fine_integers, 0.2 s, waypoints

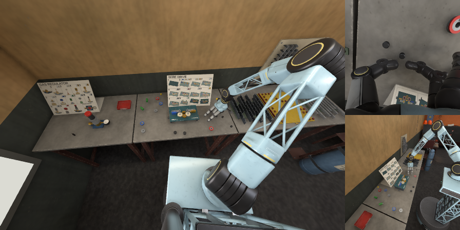R 653 -161 892, 1 0 -100, -49 87 0, 15, tips 0 -22 157, 30 123 158, 0 17 159, -30 120 161. Base. Camera 11 208 1771, 56 4 -83, 7 -100 0
65336,-16082,89175,-7865,30318,18,1523,0,-2181,15748,3034,12300,15768,0,1673,15916,-3034,11981,16130,0,0,0

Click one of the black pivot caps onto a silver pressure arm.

65339,-16073,89182,-7864,30317,17,1694,0,-2161,15805,3034,12369,15695,0,1897,16023,-3034,12428,15706,0,2,2
